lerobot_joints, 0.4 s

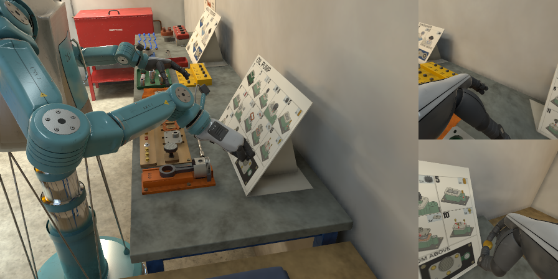R joints 38 58 -52 109 16 -69 120, 534 -339 123, 44 29 -85, 55 -83 1, 6, tips 18 31 107, 18 60 108, 6 45 64. L joints -8 40 -12 124 6 -41 102, 460 245 132, 52 -63 -57, -77 -64 0, 96, tips 15 12 123, 21 -106 124, 4 -106 125. Torso joints 409. Base. Camera 296 -1018 588, 19 84 -50, 97 -23 -1
{"right_j1.pos": 37.7, "right_j2.pos": 57.8, "right_j3.pos": -52.5, "right_j4.pos": 108.8, "right_j5.pos": 15.6, "right_j6.pos": -68.7, "right_j7.pos": 119.9, "right_grip.pos": 7, "right_thumb_x.pos": 17.8, "right_thumb_y.pos": 31.0, "right_thumb_z.pos": 107.0, "right_index_x.pos": 18.1, "right_index_y.pos": 59.9, "right_index_z.pos": 107.9, "right_middle_x.pos": 6.4, "right_middle_y.pos": 44.8, "right_middle_z.pos": 64.1, "left_j1.pos": -8.1, "left_j2.pos": 40.4, "left_j3.pos": -12.0, "left_j4.pos": 123.9, "left_j5.pos": 5.5, "left_j6.pos": -41.5, "left_j7.pos": 101.6, "left_grip.pos": 100, "left_thumb_x.pos": 15.2, "left_thumb_y.pos": 12.0, "left_thumb_z.pos": 123.1, "left_index_x.pos": 21.2, "left_index_y.pos": -105.6, "left_index_z.pos": 124.2, "left_middle_x.pos": 4.1, "left_middle_y.pos": -106.2, "left_middle_z.pos": 125.3, "t1.pos": 408.9, "forward.pos": 0.0, "left.pos": 0.0, "turn_left.pos": 0.0}

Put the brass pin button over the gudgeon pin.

{"right_j1.pos": 31.3, "right_j2.pos": 46.5, "right_j3.pos": -57.0, "right_j4.pos": 119.3, "right_j5.pos": 0.5, "right_j6.pos": -92.0, "right_j7.pos": 134.0, "right_grip.pos": 2, "right_thumb_x.pos": 18.3, "right_thumb_y.pos": 32.5, "right_thumb_z.pos": 104.7, "right_index_x.pos": 18.4, "right_index_y.pos": 56.1, "right_index_z.pos": 106.4, "right_middle_x.pos": 6.5, "right_middle_y.pos": 44.8, "right_middle_z.pos": 64.0, "left_j1.pos": -8.1, "left_j2.pos": 40.4, "left_j3.pos": -11.9, "left_j4.pos": 124.0, "left_j5.pos": 5.5, "left_j6.pos": -41.6, "left_j7.pos": 101.6, "left_grip.pos": 100, "left_thumb_x.pos": 15.1, "left_thumb_y.pos": 11.9, "left_thumb_z.pos": 123.1, "left_index_x.pos": 21.2, "left_index_y.pos": -105.6, "left_index_z.pos": 124.3, "left_middle_x.pos": 4.1, "left_middle_y.pos": -106.1, "left_middle_z.pos": 125.3, "t1.pos": 408.7, "forward.pos": 0.0, "left.pos": 0.0, "turn_left.pos": 0.0}
